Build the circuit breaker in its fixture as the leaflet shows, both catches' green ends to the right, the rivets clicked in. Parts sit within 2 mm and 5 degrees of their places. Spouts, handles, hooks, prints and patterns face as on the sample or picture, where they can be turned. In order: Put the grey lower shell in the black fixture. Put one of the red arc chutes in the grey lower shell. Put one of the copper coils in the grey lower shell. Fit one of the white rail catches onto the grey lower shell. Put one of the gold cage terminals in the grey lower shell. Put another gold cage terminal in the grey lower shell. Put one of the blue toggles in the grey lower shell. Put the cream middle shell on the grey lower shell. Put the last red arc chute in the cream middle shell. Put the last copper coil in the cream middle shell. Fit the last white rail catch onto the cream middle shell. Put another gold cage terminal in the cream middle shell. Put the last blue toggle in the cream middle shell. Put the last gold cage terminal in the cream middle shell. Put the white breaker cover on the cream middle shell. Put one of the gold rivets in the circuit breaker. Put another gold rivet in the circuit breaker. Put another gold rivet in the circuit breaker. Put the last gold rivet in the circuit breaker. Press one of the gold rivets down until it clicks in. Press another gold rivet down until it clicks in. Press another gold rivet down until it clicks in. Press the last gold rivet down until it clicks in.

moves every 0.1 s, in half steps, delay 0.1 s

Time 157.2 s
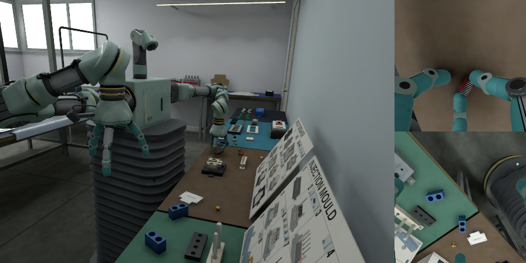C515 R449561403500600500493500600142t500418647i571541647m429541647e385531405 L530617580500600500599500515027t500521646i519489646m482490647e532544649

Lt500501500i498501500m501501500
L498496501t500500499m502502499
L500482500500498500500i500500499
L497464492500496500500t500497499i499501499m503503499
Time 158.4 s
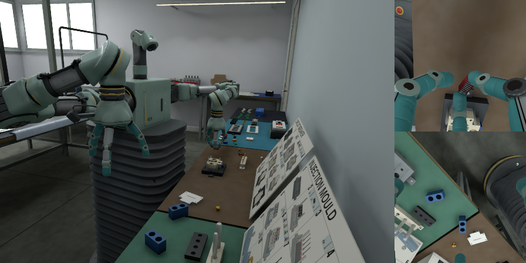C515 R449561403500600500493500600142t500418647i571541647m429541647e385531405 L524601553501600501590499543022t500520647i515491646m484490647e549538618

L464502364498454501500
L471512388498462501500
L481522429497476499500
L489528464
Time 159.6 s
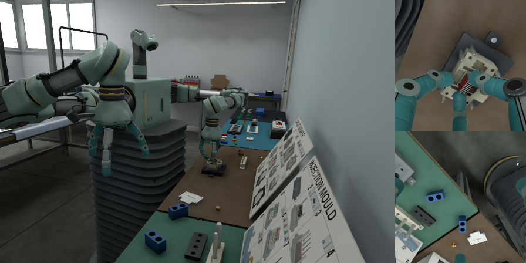C515 R449561403500600500493500600142t500418647i571541647m429541647e385531405 L517605525500600500571500570022t500520647i515491646m484490647e553545585

hold
L498500501
L498502501
L498504501
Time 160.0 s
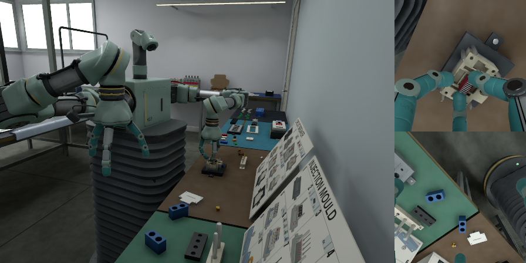C515 R449561403500600500493500600142t500418647i571541647m429541647e385531405 L517605525500600500568500574022t500520647i515491646m484490647e553545585

L499504503
L499504503
hold
L499502503
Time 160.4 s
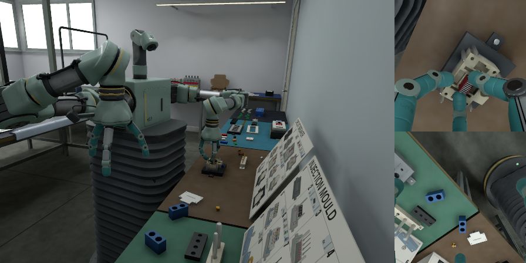C515 R449561403500600500493500600142t500418647i571541647m429541647e385531405 L517606525500600500568500574022t500520647i515491646m484490647e553546585

hold
hold
hold
Lt500498499m501502499
Lt500499500m500501500
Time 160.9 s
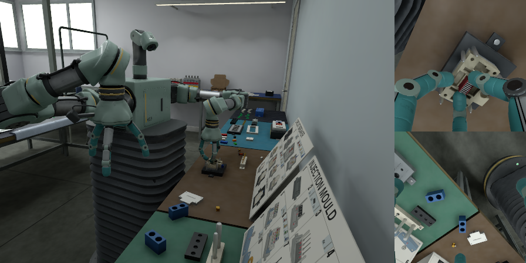C515 R449561403500600500493500600142t500418647i571541647m429541647e385531405 L517607525500600500568500574022t500520647i515491646m484490647e553546585

Lt500501500i501500500m499500500
Lt500503500i502499500m498499500
Lt500504500i504498500m497498500
Li503498500
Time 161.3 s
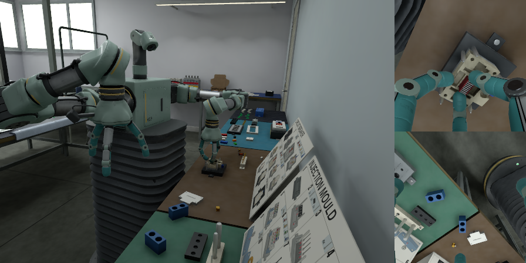C515 R449561403500600500493500600142t500418647i571541647m429541647e385531405 L517607525500600500568500574024t500521647i516491646m483489647e553546585

Lt500501500m497499500
Li502499501
L499496503
L499484503i501499501
L502472506500502500500
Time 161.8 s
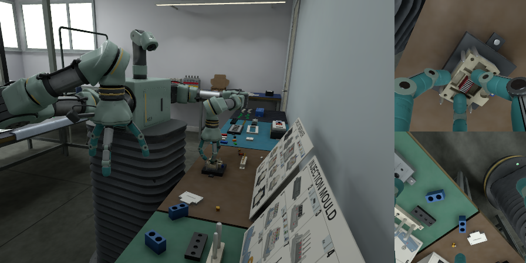C515 R449561403500600500493500600142t500418647i571541647m429541647e385531405 L517607525500600500568500574031t500524647i519489646m480488647e553546585

L513464520500512500500
L529466541500524500500
L556472571500544500500
L576480599503562501500i501500500
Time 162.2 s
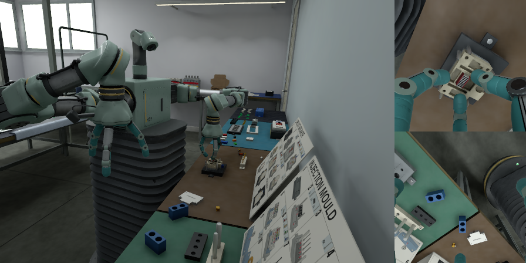C515 R449561403500600500493500600142t500418647i571541647m429541647e385531405 L519602527500600501571500570031t500524647i520489647m480488647e554543588

L593488618503576501500
L600494628504582502500
L603500631504586502500
L602504632504588502500
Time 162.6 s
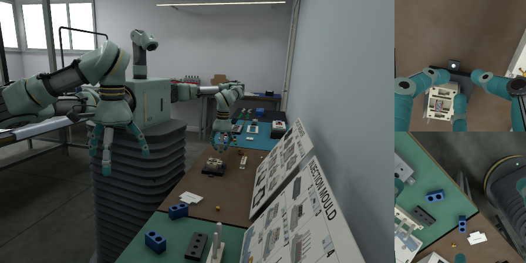C515 R449561403500600500493500600142t500418647i571541647m429541647e385531405 L532600543500600502592499540032t500524647i521489647m480488647e551536610

L602510632504588502500
L601516630504586502500
L596524623504580502500e453492585
L585532609504572502500
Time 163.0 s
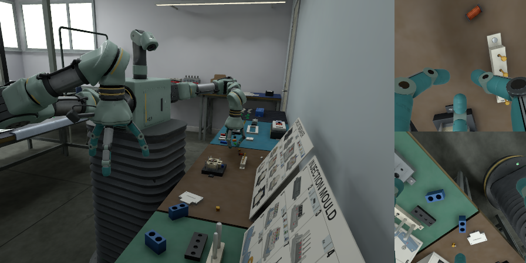C515 R449561403500600500493500600142t500418647i571541647m429541647e385532405 L549601564499600504600501494032t500524647i521489647m480488647e543533631

L563536583504554502500
L539534553503536501500
L520522527
hold
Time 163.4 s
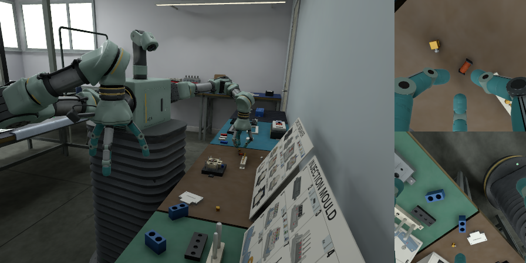C515 R449561403500600500493500600142t500418647i571541647m429541647e385532405 L561607579499600506592503461032t500524647i521489647m480488647e537534640

L500502504500504500500
hold
hold
L498498501
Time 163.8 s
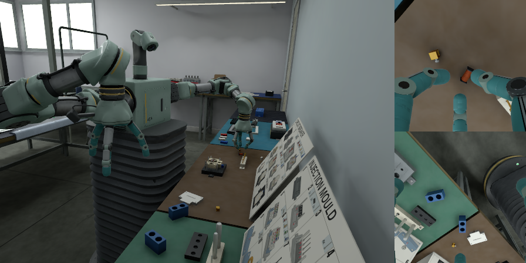C515 R449561403500600500493500600142t500418647i571541647m429541647e385532405 L562609580499600506590503458032t500524647i521489647m480488647e537534641

L498504501t500504500i503498500m496498500
L498516501500498500500
L498526501i503498500
L498534501
L498534501
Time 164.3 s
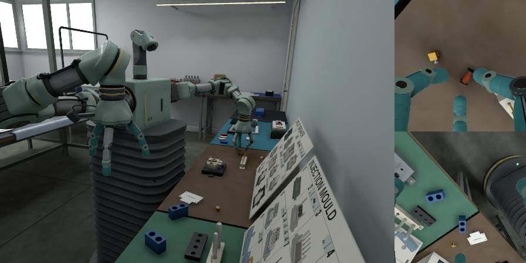C515 R449561403500600500493500600142t500418647i571541647m429541647e385532405 L562611581499600506591504458039t500528647i523487647m476486647e537535641

L497530502
L498522501499500498500
hold
hold
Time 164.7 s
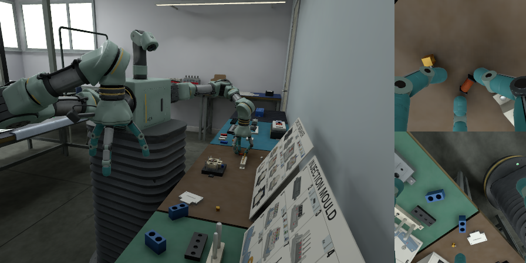C515 R449561403500600500493500600142t500418647i571541647m429541647e385532405 L562616581499600506591504458040t500528647i524486647m476486647e538538640

hold
hold
Lt500494500i495502500m505503500
hold
Lt500494500i495502500m505503500
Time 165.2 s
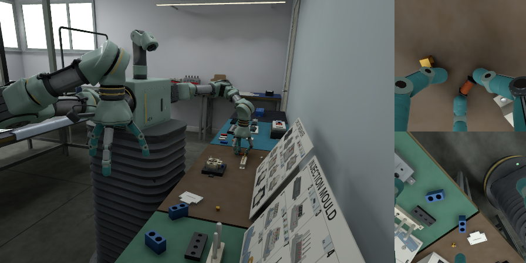C515 R449561403500600500493500600142t500418647i571541647m429541647e385532405 L562617580500600506591503458035t500525647i522487647m478487647e538538640

Lt500495500i495503500m505503500
Lt500497499i498501499m503502499
Lt500498499i499501499
L498490501
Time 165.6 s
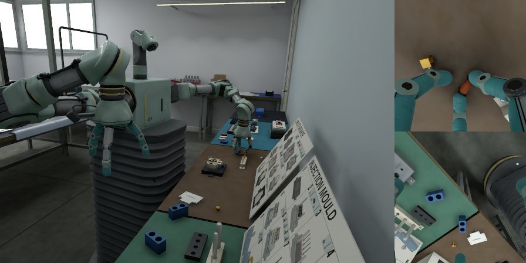C515 R449561403500600500493500600142t500418647i571541647m429541647e385532405 L562617580500600506591503458027t500521647i517490646m481488647e538538640

L497476499500502500500
L490458488500514500500m501502499
L478440469498532501500
L459432441498558501500
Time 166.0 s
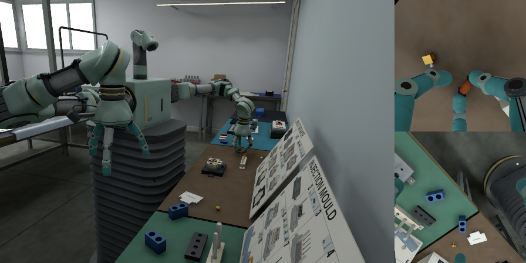C515 R449561403500600500493500600142t500418647i571541647m429541647e385532405 L561613580500600506589503455027t500521647i518490646m481488647e538537640

L442432411497584502500
L428442389497606502500e541454419
L421452377497618502500e545452400
L417462375498624501500e545454385
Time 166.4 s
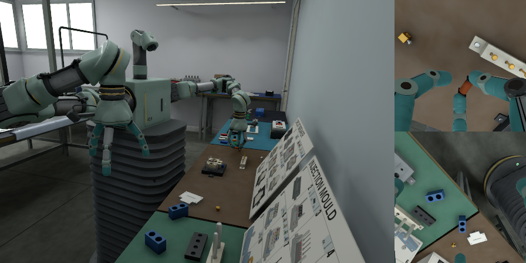C515 R449561403500600500493500600142t500418647i571541647m429541647e385532405 L552603566501600504560503420027t500521647i518490646m481488647e541531633

L416470373497624499500e541458376
L414478374497624499500
L416484373497624499500
L419492378499620498500
